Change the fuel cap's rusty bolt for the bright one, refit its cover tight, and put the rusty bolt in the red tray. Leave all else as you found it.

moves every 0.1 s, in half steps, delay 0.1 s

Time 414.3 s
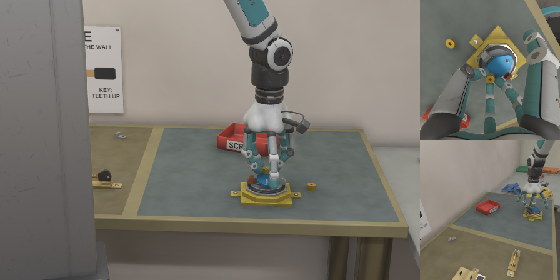C521 R534647599500600500405500531020t500482647i590471644m510514647r490514646l411471645e480503566

R498498499500604500500i514495492l485496492
R498498499500604500500i514495492r499501500l484495491
R498498499500604500500i513496491m500500499l485495490
R498498499500604500500i511496491l491497493
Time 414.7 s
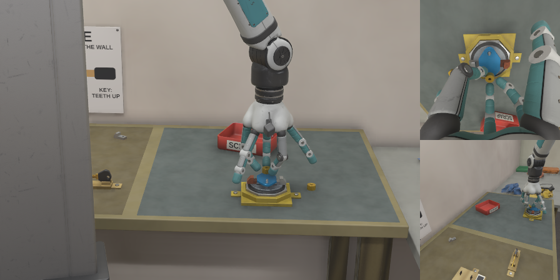C521 R534646599500600500454500589025t500479647i602467638m512517647r488516646l397467638e480503566

R498498499500604500500i509497493l495498495
R499498497500604500500l496499496
R499498497500604500500i503499497l496499496
R498498499500606500500l494498494
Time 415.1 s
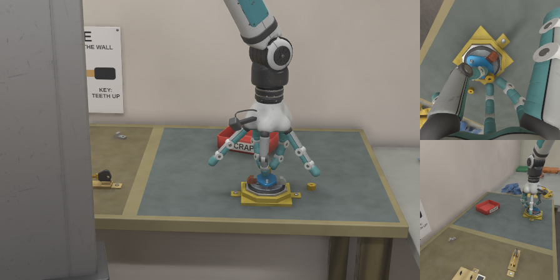C521 R534646599500600500530500595025t500479647i612464630m512516646r488516646l392465634e480503566

R498498499500606500500
R498498499500604500500l496499496
R498498499500604500500l496499496
R498498499501604498500
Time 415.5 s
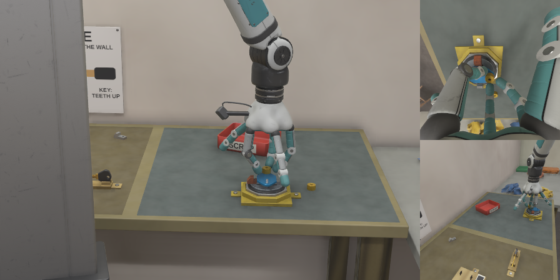C521 R534646599500600500589500546025t500479647i612464629m512516646r488516646l391465632e480503566

R499498497501604498500
R499498497500604500500
R498498499500604500500
R498500499500604500500
